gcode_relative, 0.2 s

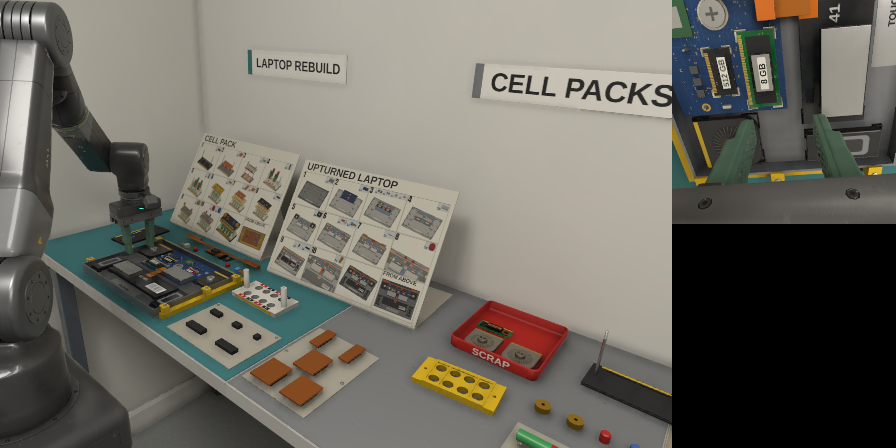R 458 350 58, 1 5 -100, -100 0 -1, 46. Base. Camera -94 -727 553, 73 59 -35, 64 -77 3

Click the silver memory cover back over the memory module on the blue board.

G91 G1 X-30.4 Y-19.2 Z0.4 A-1.8 B0.0 C0.0 S46.1
